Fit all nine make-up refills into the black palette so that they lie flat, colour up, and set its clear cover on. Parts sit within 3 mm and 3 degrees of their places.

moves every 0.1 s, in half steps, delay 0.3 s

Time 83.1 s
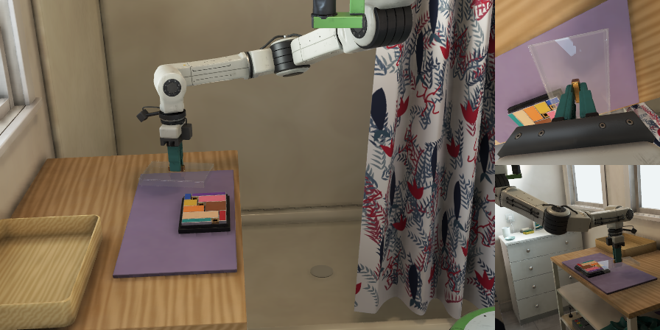C523 R446675667499600500527500596014e523610697

R534500439500566500500
R536500439500566500500
R536498439500564500500
R534498439500564500500
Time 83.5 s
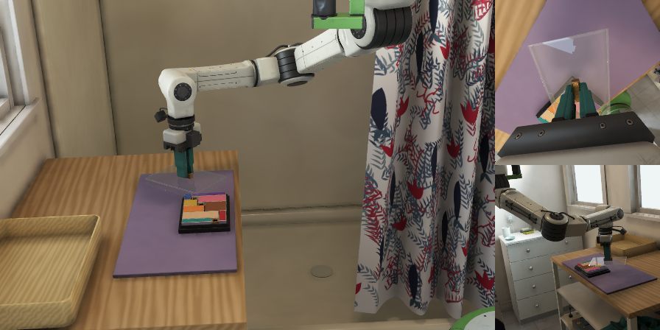C523 R453675654500600500567500574014e525617694

R534500441500564500500
R531506446500560498500
R527512453500554500500e501520484
R521516465500542500500e502512491
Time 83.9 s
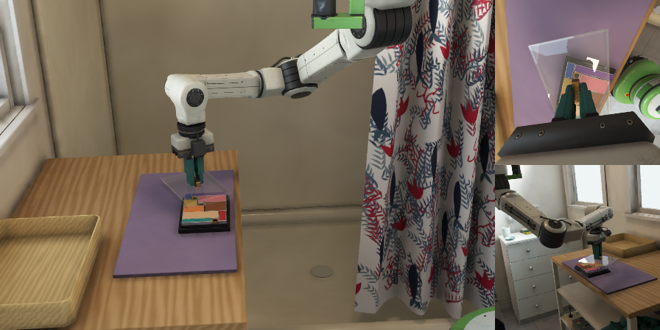C523 R460675642499600500593500536014e527624690

R513516477498528500500e504512491
R507510486
R501502496500504500500
hold
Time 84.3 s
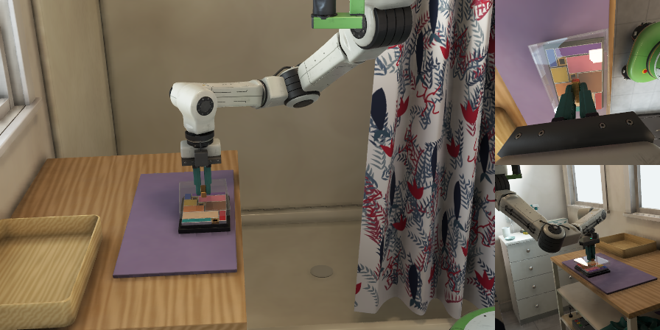C523 R465679634500600500600500504014e528628687

hold
hold
R502506500503500505500
R502512500506500509500
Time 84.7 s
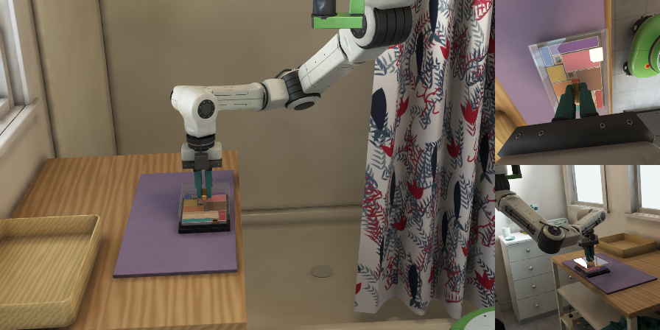C523 R465679633500600500600500503014e528629687

R502514500
R500512500
R498508502
R497502505
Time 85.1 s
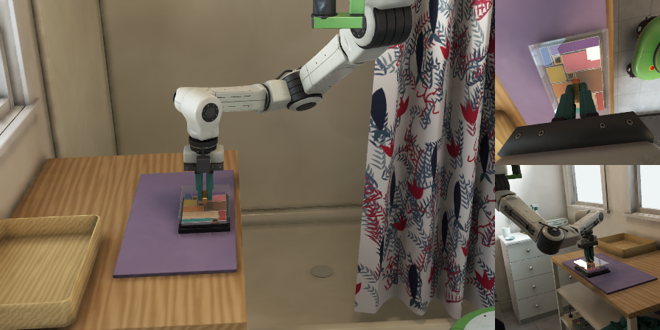C523 R465681633496600503600504503014e529629687

R497502505498500498500
R498506502497500495500
R500508500496500493500
R500508500
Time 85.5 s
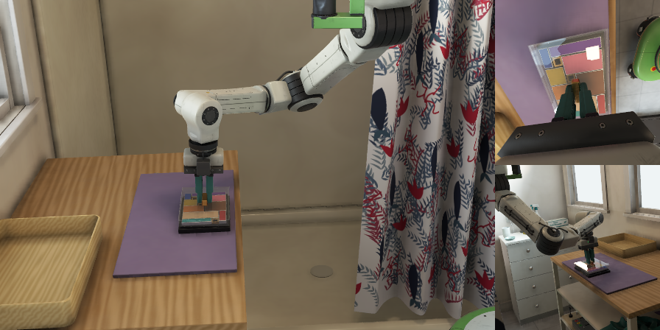C523 R464683634496600502600504503014e529630687

hold
hold
R502500500500500500500
hold
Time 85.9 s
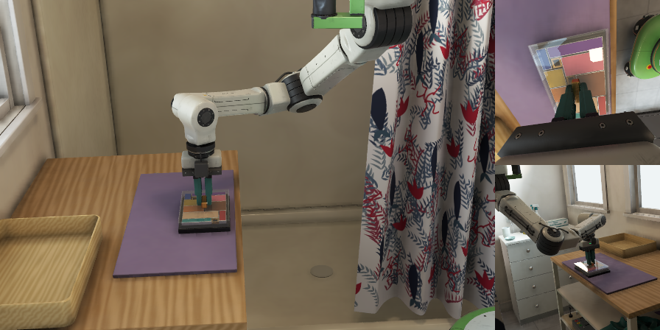C523 R464684634500600500600500503014e529630686

hold
R500500500500500500513
hold
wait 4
R500490500500500500534
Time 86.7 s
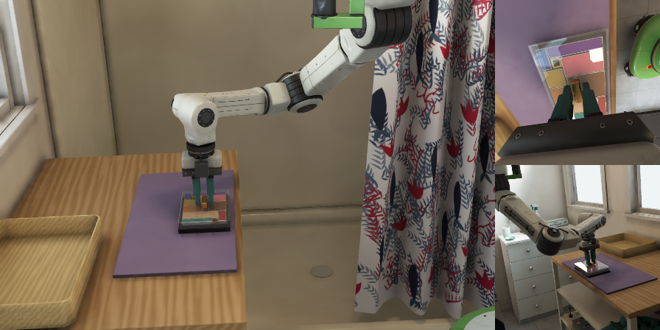C523 R464684634500600500600500503027e529630686

R500470500
R500448500500500500540
R500430500500500500540e476458522
R500420498500500500540e466432532
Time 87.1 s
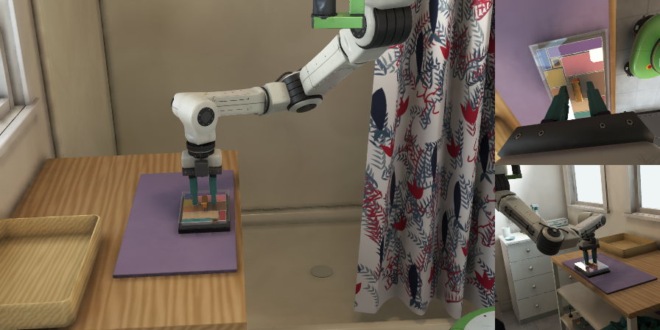C523 R464682634500600500600500503044e528629687

R500416500500500500532e463414537
R502428500e468416532
R502446500e478438521
R502468500
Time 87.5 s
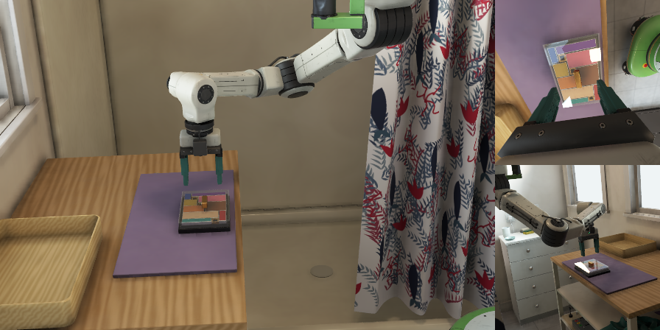C523 R464666634499600500600501503080e522617692

R500486500
hold
hold
hold
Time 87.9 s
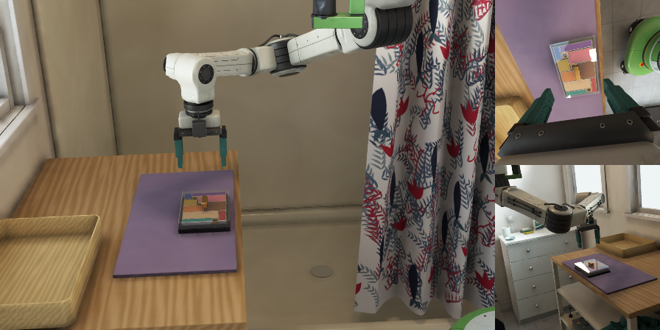C523 R464658634499600500600501503094e519608695

hold
hold
hold
hold
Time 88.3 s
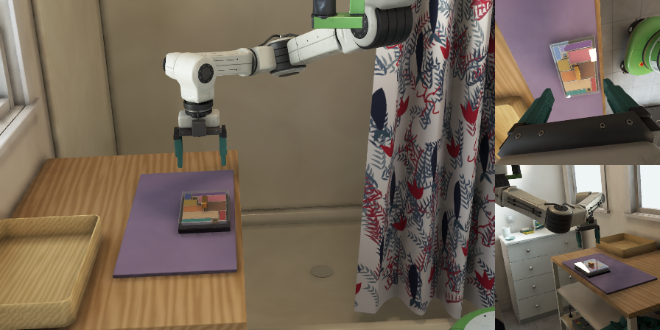C523 R464658634500600500600500503094e519608695

hold
hold
hold
hold
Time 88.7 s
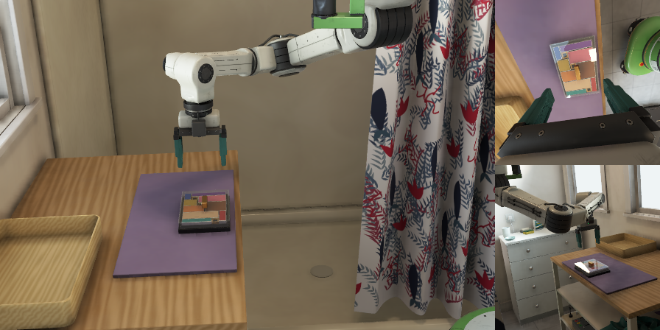C523 R464658634500600500600500503094e519608695

done
